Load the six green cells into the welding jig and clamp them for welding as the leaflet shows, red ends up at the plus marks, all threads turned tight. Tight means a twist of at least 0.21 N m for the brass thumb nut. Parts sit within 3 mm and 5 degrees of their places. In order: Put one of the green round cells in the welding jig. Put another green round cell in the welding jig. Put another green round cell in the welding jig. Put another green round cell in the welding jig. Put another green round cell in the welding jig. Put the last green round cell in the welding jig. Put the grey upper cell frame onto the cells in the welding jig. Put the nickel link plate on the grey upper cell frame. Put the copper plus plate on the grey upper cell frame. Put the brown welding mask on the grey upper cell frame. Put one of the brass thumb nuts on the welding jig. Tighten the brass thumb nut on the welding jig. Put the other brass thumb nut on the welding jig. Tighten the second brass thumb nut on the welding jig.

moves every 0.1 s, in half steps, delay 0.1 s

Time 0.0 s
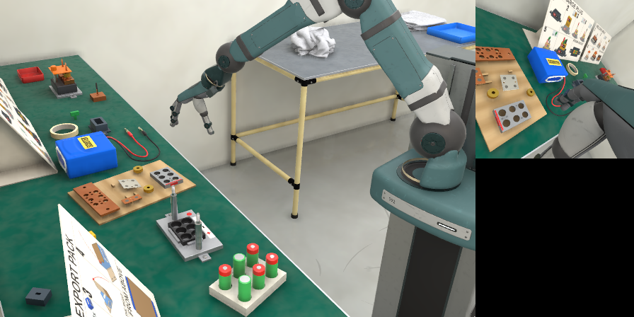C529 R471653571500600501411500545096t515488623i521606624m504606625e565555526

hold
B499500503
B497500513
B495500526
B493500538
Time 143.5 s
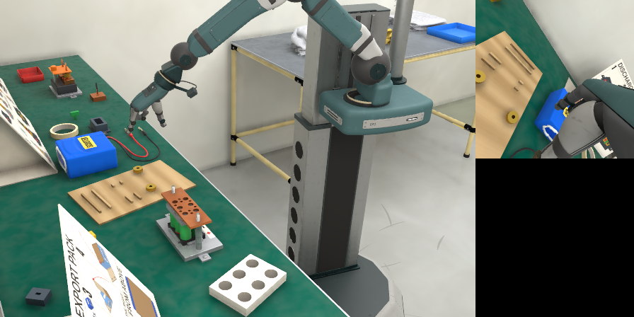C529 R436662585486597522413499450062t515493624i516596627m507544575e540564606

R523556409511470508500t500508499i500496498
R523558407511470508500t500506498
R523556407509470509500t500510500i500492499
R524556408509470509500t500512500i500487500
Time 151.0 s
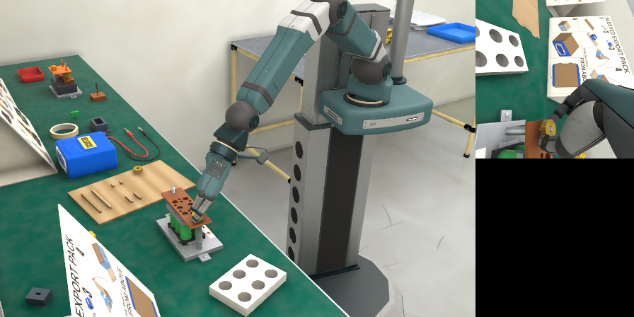C529 R480669489464593509471499404012t515528624i515565625m507545563e554571568

R499498503492526480500t502513497i502487496
R499498503491526482500
R497498504491528482500t503512497
R497498504490528480500i502487496
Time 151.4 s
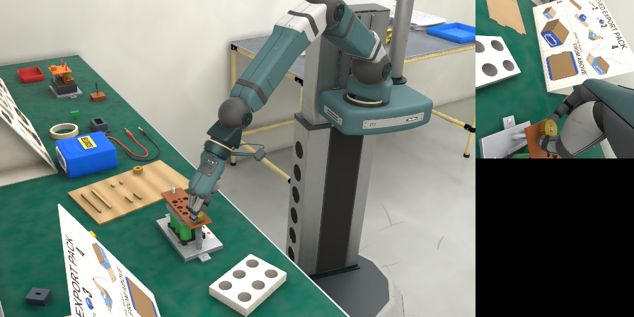C529 R480669489481598509453499412011t514529624i515565625m507545563e553572567

R497498504489528483500t504510497i502488496
R497498504487528484500
R497500504488526486500t503508498i501491497
R499500503493516490500t500503500i500497500
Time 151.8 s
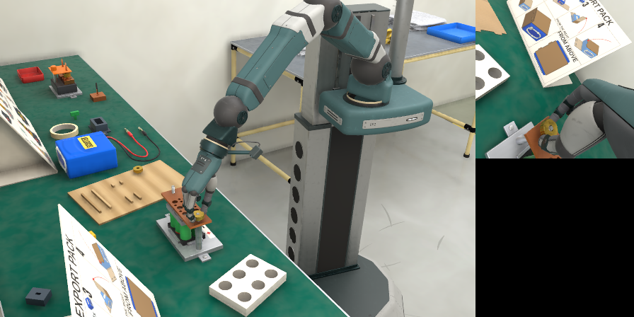C529 R480669489496600503435500424012t515529624i516566625m507545563e552573568

Rt499499500i500501500
Rt499497500i500503500
R500500500500500500500t500495500i500504500
Rt500493500i500506500m500499505
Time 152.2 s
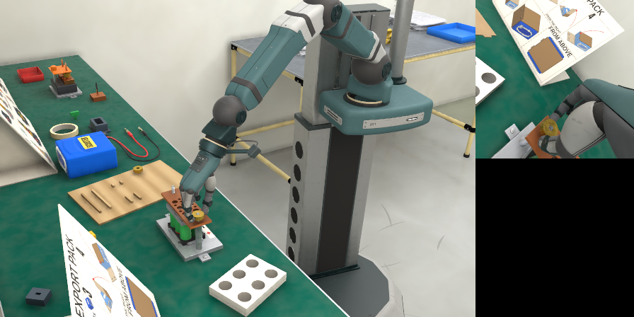C529 R480669490500600500430500428014t514527624i515568625m507545563e552573568

Rt501495500m500498507
Ri500503500m499498507
R502500504t501495500i500504500m499500506
R513498520i500504500
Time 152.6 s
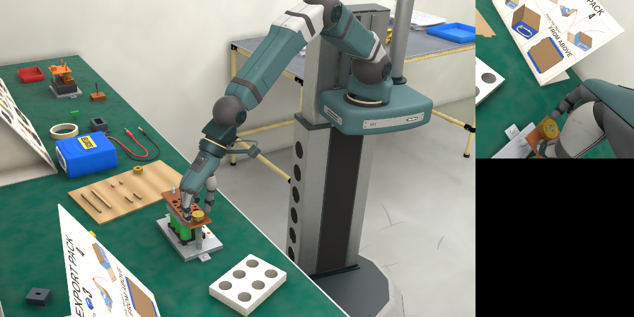C529 R480669489500600500430500428022t514521624i515574625m507543570e552573568

R520498539500502500500m500501503
R519498553500504500500
R516500557500506500500i500494500
R522500543i501487500
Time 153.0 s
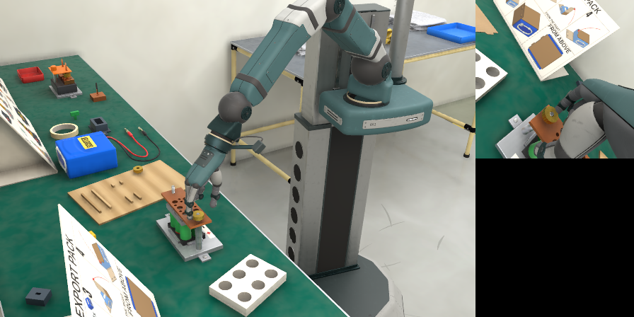C529 R483668496500600500429500430034t515517624i514588625m506543574e554568572

R526500516502498499500i501490500
R519502481502494499500i500498500
R513500455500492500500i500501500
R503500442500494500500
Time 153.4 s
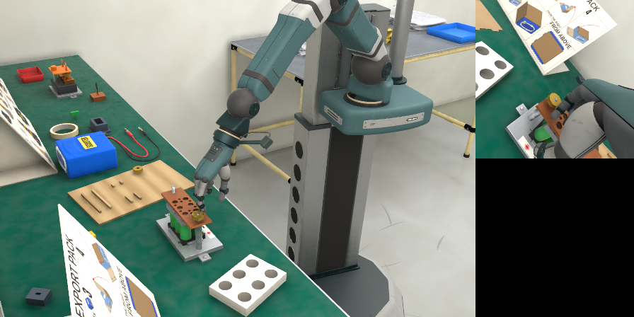C529 R487669500500600500429500429028t515517624i515575625m506544574e556565574

R494500437500494500500i500508500
R480504454i499513501
R473502483500502500500i499512501
R481498519500506500500i500502500
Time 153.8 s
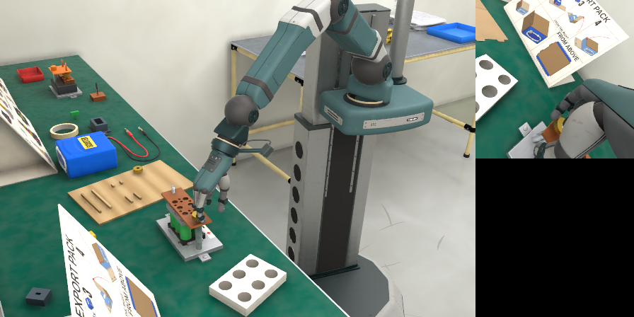C529 R486669489500600500432500426028t515517624i515576625m506544574e555570568

R487498545500506500500i500498500
R497500558500508500500
R506502563500508500500i499491500
R520500548i501485500
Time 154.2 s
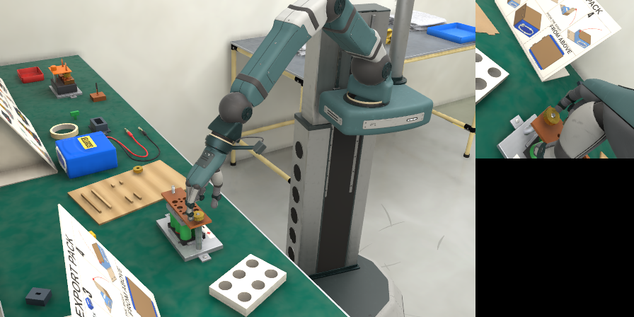C529 R483669496500600500429500430035t515517624i514589625m506544574e554568571

R527500517500498500500i501489500
R519502481502494499500i500498500
R511502456502492499500i500502500
R503500442500492500500
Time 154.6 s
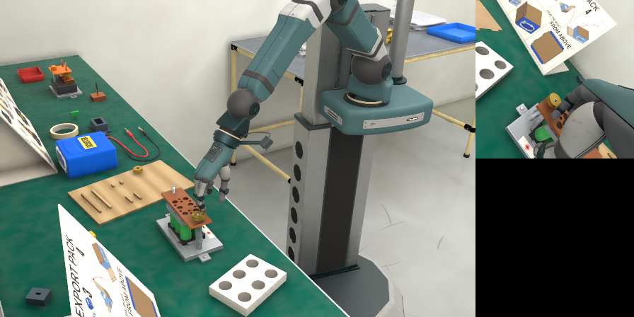C529 R487669500500600500429500429027t515517624i515574625m506544574e556565574

R494500437500494500500i500508501
R482504453i499513502
R475502482i499513501
R481498519498504501500i500503500
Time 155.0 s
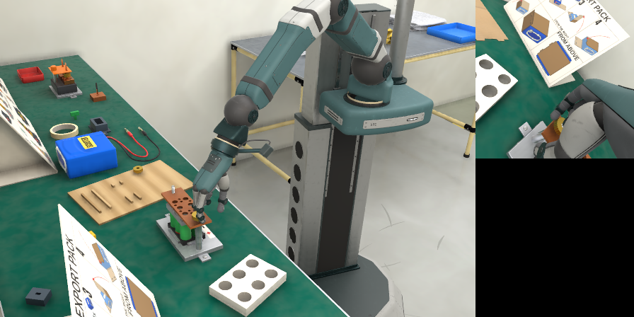C529 R486669489500600501432501427028t515517624i515576625m506544574e554570568

R487498545498508501500i500499500
R497500558500508500500i500497500
R506502563500506500500i499491500
R519500549i500485500
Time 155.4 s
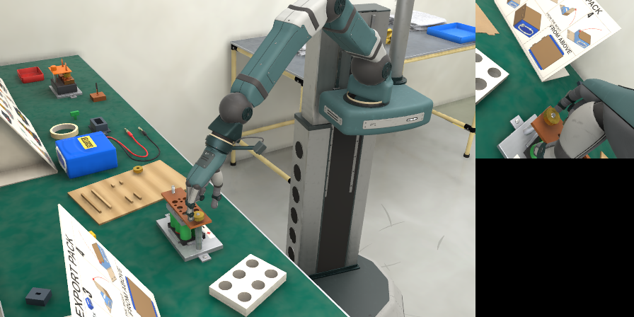C529 R483669496500600500429500429035t515517624i515589625m506544574e554568571

R525500518i501487499
R521502480502496499500i501498500
R513502455502492499500i500502500
R503500442500492500500
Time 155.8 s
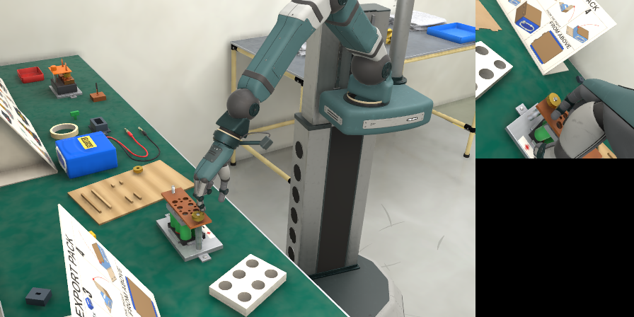C529 R487669500500600500429500430027t515517624i515574625m506544574e556565574

R494500437500494500500i500508501
R480504454i499513501
R475502479i499513501
R487498496i500502500
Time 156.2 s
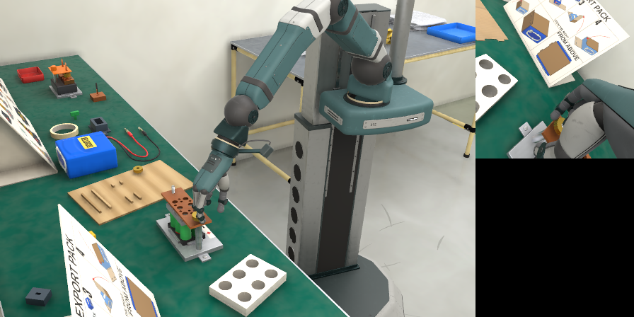C529 R486669489500600501432501427028t515517624i515576625m506544574e554570568

hold
Ri500497500
hold
R500500504
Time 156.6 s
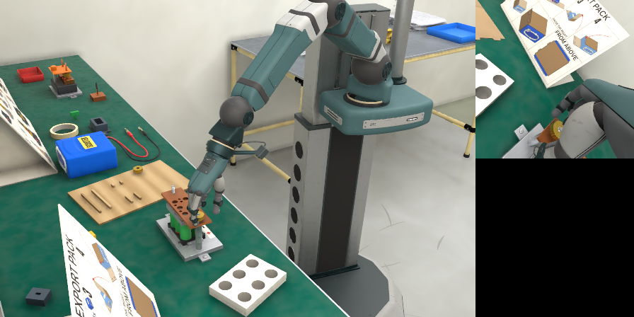C529 R484669488500600500432500427029t515517624i515578625m506544574e554572568

R494500523500504500500
R490500546500508500500
R497500560500508500500
R506500564500506500500i499492500
